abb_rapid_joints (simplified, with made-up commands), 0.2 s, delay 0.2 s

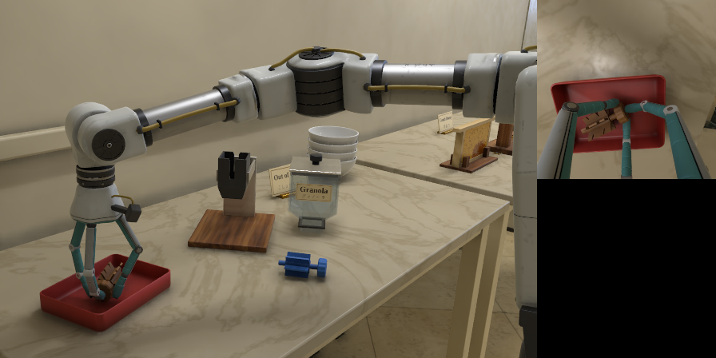R joints 94 -4 -104 56 96 -77 0, 699 109 23, 1 0 -100, 50 87 0, 20, tips 0 -22 199, 3 2 193, -20 12 199. Torso joints 267. Base. Camera -4 729 526, 50 -81 -30, -85 -53 4
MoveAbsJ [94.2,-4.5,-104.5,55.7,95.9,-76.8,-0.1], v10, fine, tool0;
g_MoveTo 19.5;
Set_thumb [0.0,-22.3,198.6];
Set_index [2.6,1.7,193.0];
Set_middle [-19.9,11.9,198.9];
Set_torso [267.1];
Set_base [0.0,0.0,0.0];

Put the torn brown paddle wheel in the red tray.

MoveAbsJ [94.2,-4.3,-104.4,55.9,95.9,-76.9,-0.1], v10, fine, tool0;
g_MoveTo 17.9;
Set_thumb [0.0,-23.3,198.6];
Set_middle [-20.3,12.1,199.5];
